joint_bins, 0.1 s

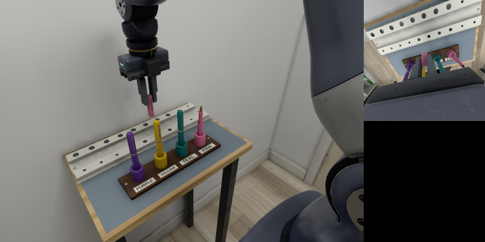R joints -2 37 81 0 61 2, 540 19 155, 1 0 -100, 0 -100 0, 15. Torso joints 517. Base. Camera 81 258 434, 66 -49 -57, -61 -79 -3

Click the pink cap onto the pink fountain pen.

136 120 136 128 128 120 0 128 128 128 128
